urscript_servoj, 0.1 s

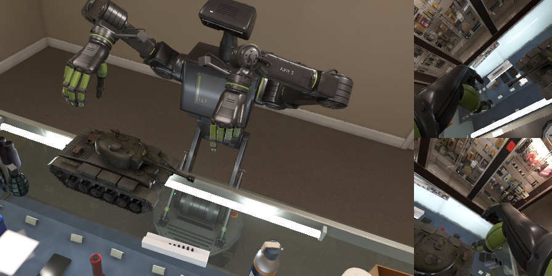R joints -31 136 63 92 -86 68 -134, 539 -236 327, 27 1 -96, 96 -2 27, 68, tips 15 5 124, 21 88 125, 4 88 125, -12 89 122, -27 90 109. L joints 132 31 -93 94 94 -90 60, 481 105 272, -1 3 -100, -100 2 1, 31, tips 15 -15 124, 15 -79 125, 6 -44 74, -10 -40 66, -22 -39 59. Torso joints 398. Camera 1155 218 855, -74 -16 -65, -31 94 13
servoj([-0.5418, 2.3656, 1.1033, 1.6006, -1.5056, 1.1794, -2.3318]) # right
rq_move(74) # right
set_thumb([0.015, 0.005, 0.124]) # right
set_index([0.021, 0.088, 0.125]) # right
set_middle([0.004, 0.088, 0.125]) # right
set_ring([-0.012, 0.089, 0.122]) # right
set_little([-0.027, 0.090, 0.109]) # right
servoj([2.2971, 0.5446, -1.6196, 1.6319, 1.6356, -1.5737, 1.0485]) # left
rq_move(173) # left
set_thumb([0.015, -0.015, 0.124]) # left
set_index([0.015, -0.079, 0.125]) # left
set_middle([0.006, -0.044, 0.074]) # left
set_ring([-0.010, -0.040, 0.066]) # left
set_little([-0.022, -0.039, 0.059]) # left
set_torso([0.398])

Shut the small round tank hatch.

halt
